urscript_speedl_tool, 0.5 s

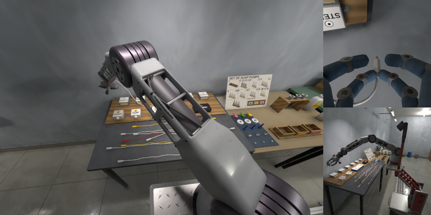R -409 464 707, -44 68 59, -90 -35 -26, 22, tips 18 -19 131, 18 19 130, -18 9 146, -18 -8 145. Base. Head -6 45. Camera 692, 0 70 71, 100 0 0

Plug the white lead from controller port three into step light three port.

speedl(in_tool([0.029, -0.150, 0.069, 0.18, 0.35, -0.59]), a=5)
rq_move(210)
set_thumb([0.000, 0.000, 0.000])
set_index([0.000, 0.000, 0.000])
set_middle([0.000, 0.000, 0.000])
set_ring([0.000, 0.000, 0.000])
set_base([0.000, 0.000, 0.000])
set_head([0.00, 0.00])
